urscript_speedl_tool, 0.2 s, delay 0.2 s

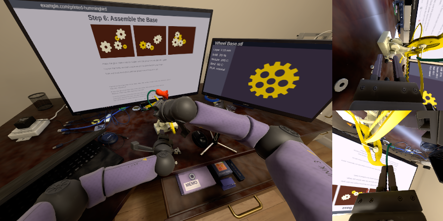R -34 250 355, -43 54 72, -60 42 -68, 3. L -23 368 344, -9 34 93, 25 -90 36, 24. Head -15 34. Camera 422, 0 57 82, 100 0 0

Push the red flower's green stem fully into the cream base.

speedl(in_tool([-0.019, 0.081, 0.115, 0.20, 0.43, -1.03]), a=5) # right
rq_move(255) # right
speedl(in_tool([-0.002, 0.002, 0.000, -0.03, 0.04, -0.01]), a=5) # left
rq_move(166) # left
set_head([0.00, 0.00])
